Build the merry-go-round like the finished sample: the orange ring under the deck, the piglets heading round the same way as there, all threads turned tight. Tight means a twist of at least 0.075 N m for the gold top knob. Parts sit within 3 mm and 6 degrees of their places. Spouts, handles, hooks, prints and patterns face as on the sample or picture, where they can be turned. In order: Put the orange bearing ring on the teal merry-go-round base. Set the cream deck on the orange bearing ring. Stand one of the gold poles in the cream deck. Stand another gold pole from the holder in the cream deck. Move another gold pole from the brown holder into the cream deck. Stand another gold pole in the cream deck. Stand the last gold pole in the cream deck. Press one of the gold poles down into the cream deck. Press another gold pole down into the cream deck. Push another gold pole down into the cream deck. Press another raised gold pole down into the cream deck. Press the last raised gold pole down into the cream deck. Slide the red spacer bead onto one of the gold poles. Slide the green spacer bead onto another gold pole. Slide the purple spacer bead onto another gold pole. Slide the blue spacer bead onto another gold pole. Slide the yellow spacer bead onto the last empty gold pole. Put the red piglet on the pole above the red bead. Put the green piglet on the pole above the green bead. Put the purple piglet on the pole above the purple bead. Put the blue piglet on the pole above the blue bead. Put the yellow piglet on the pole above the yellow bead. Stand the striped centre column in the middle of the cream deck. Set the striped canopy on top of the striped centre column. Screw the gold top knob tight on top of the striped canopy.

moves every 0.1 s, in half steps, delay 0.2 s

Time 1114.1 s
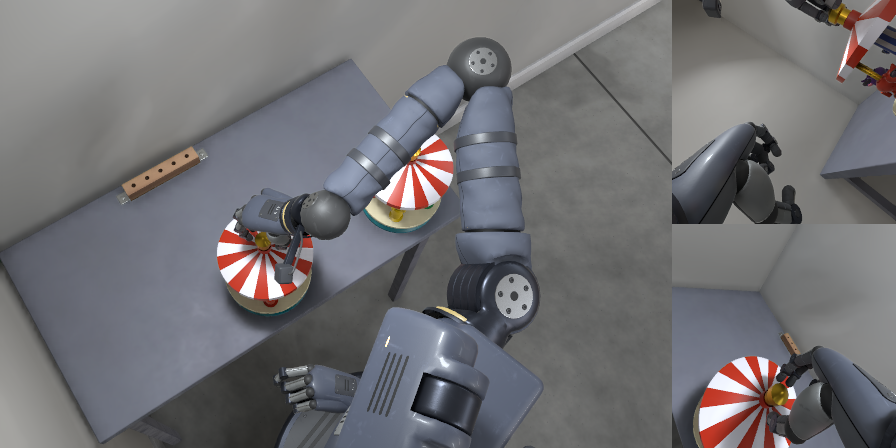C569 R485795358501600500406500535037t515521624i524572626m506575625r490541564l478540558e565727400 L495819296421560485562575476025t516481607i517425607m506457574r490460566l479461559e526827221

R500500500497426500500t500505500i500499500m500495500
R500500500497444500500t500505500m500495500e516504499
R499500502499474502500t500505500m500495500
Rt500505500m500499500
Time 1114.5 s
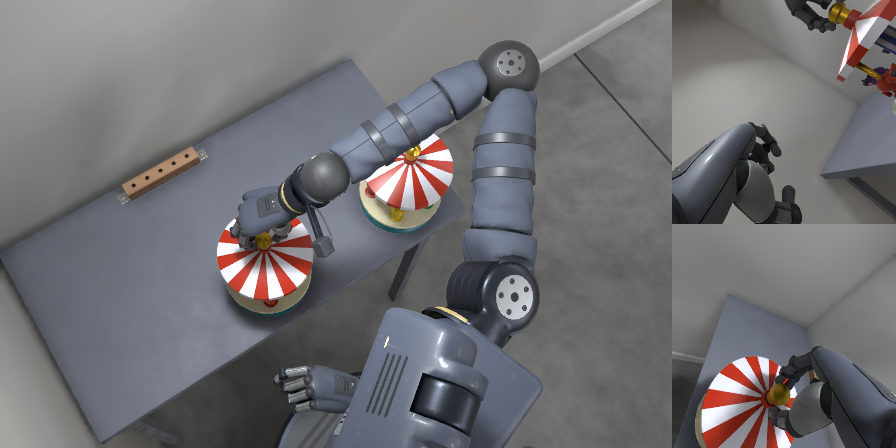C569 R485795358501600500401501484028t515526625i524569626m506569625r490540566l479539560e577729401 L495819296421560485562575476025t516481607i517425607m506457574r490460566l479461559e525827221

Rt500501499i500498499m500499499
Rt500509497i499494499m500495498r500500499l500500499
Rt501517494i499490497m499490496r500500497l500500497
Rt502519494i499490498l501500497
Rt502515495i499492498m500492497r500500497
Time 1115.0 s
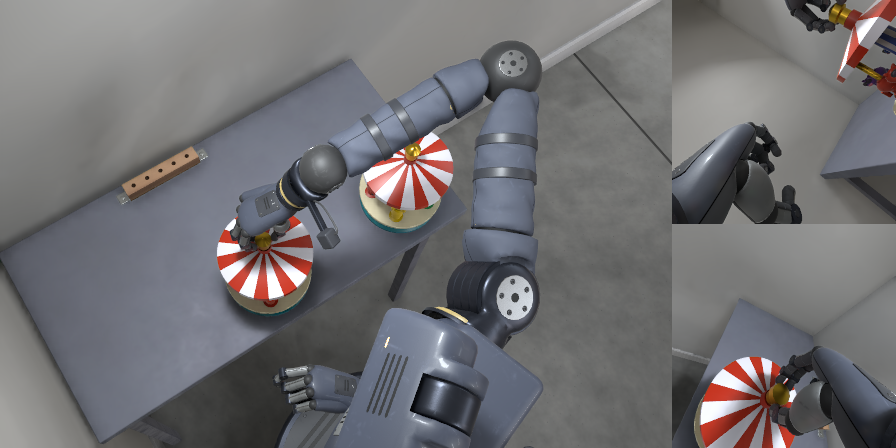C569 R485796358500600500404500473023t515530624i524569625m506567625r490540565l479539559e578729401 L495819296421560485562575476025t516481607i517425607m506457574r490460566l479461559e526827221

R502504501t502514496r500500497l501501497
R502508501500508500500
R502506501500526500500t502515495i499492498r500500497
R502506501500538500500t502518494i499491498m499491497r500500497l500500498
R502506501500536500500t504520493i498490497m499489496l500500498
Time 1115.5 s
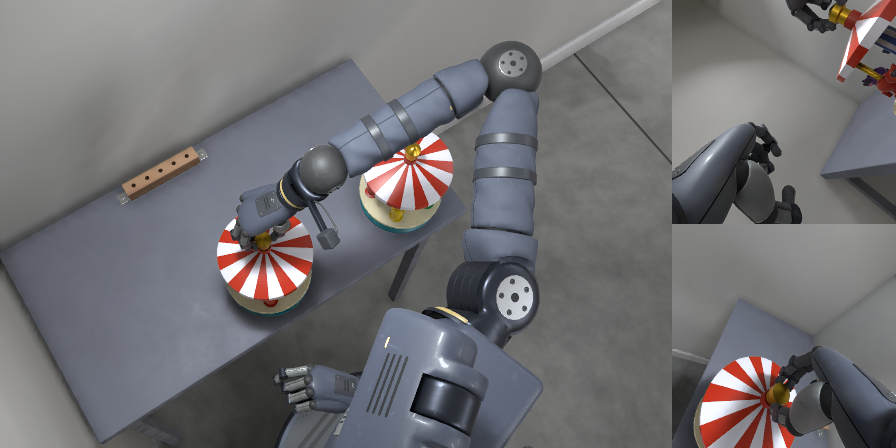C569 R485796358500600500404500474021t515530624i524568625m507566625r491540561l479539555e578729401 L495819296421560485562575476025t516481607i517425607m506457574r490460566l479461559e526827221

R502504501500526500500t505520493i498489497r499501498l500500498
R500504503501514498500t507520493l500501498
R500504503r499501499
hold
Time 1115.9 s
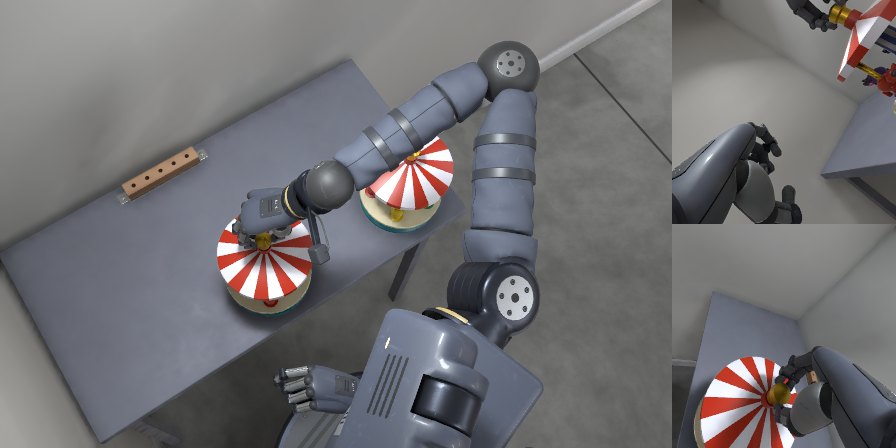C569 R485796358499600500400499498020t511532623i525567625m506567625r490540558l479540553e576729401 L495819296421560485562575476025t516481607i517425607m506457574r490460566l479461559e526827221

Rt509520494r500501499l500501499
R500506503498508499500
R500506503498520499500e487494498
R502508501501528498500t510520493i497489497r500502499
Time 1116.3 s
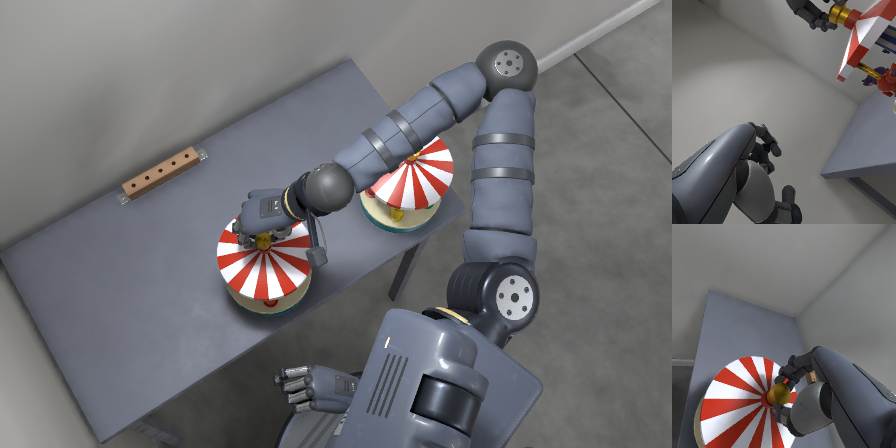C569 R485796358499600500400499500020t512532623i525567625m506567625r490541557l479541551e576729401 L495819296421560485562575476025t516481607i517425607m506457574r490460566l479461559e526827221

R500508500501526498500
R500508500498520499500
Rt513520493m500488496
hold
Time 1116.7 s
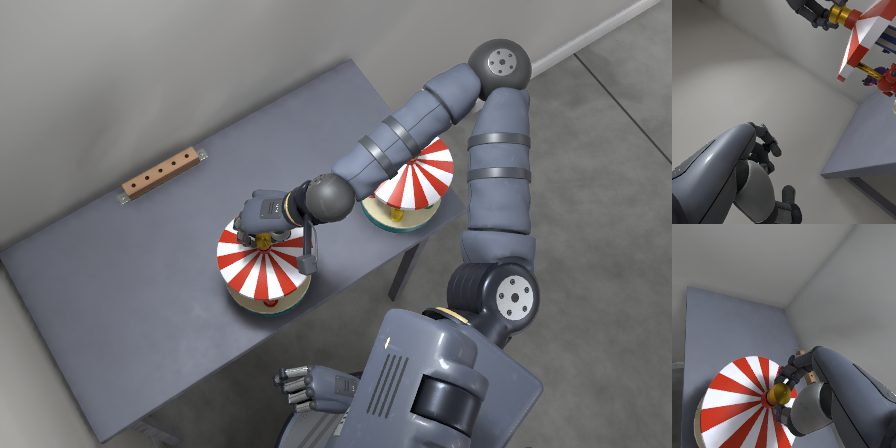C569 R485796357499600500401499516019t510532623i525567625m506566625r490543556l478542551e573728401 L495819296421560485562575476025t516481607i517425607m506457574r490460566l479461559e526827221

hold
R502504501t508510498i498494499m499494498
R502500501t499500500i500499500m499500500
Rt499499500i500501500m500502500
R501498498t499497500i500502500m500504500
